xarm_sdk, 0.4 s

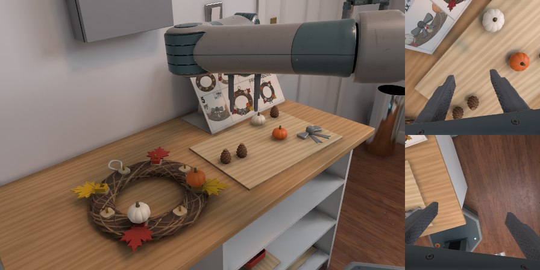R 512 -289 280, -1 0 -100, -34 -94 1, 128. L 589 192 126, -1 1 -100, -59 -81 0, 66. Base. Camera -156 850 576, 73 -48 -49, -57 -82 -5
right.set_servo_cartesian([512.3, -289.2, 280.0, 179.7, 0.3, -19.9])
right.set_gripper_position(850)
left.set_servo_cartesian([589.0, 191.6, 125.6, -180.0, 0.6, -35.9])
left.set_gripper_position(440)
base.move(0.0, 0.0, 0.0)

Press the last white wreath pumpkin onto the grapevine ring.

right.set_servo_cartesian([512.4, -289.8, 280.0, 179.8, 0.3, -19.9])
left.set_servo_cartesian([629.3, 90.9, 108.3, -180.0, 0.1, -36.0])
base.move(0.0, -0.1, 0.0)
